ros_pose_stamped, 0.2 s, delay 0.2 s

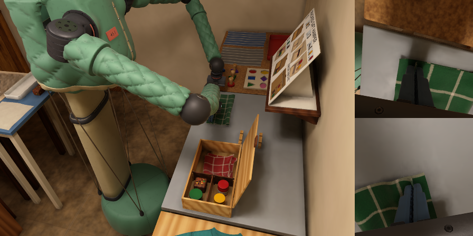R 534 161 19, -5 -1 -100, -100 -2 5, 2. L 518 412 19, -3 0 -100, 100 1 -3, 2. Base. Camera 800 -1072 1129, -27 71 -65, 96 28 -10
right_pose: {position: {x: 0.5336, y: 0.1605, z: 0.0187}, orientation: {x: 0.715, y: -0.699, z: -0.014, w: 0.020}}
right_gripper: {position: 0.0021}
left_pose: {position: {x: 0.5181, y: 0.4124, z: 0.0186}, orientation: {x: -0.703, y: -0.711, z: 0.013, w: 0.011}}
left_gripper: {position: 0.0020}
base: {forward: 0.0000, left: 0.0000, turn_left: 0.000}

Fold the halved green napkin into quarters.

right_pose: {position: {x: 0.5063, y: 0.1604, z: 0.0209}, orientation: {x: 0.715, y: -0.699, z: -0.011, w: 0.018}}
right_gripper: {position: 0.0261}
left_pose: {position: {x: 0.5099, y: 0.4127, z: 0.0186}, orientation: {x: -0.704, y: -0.710, z: 0.014, w: 0.011}}
left_gripper: {position: 0.0260}
base: {forward: -0.0001, left: 0.0000, turn_left: 0.000}
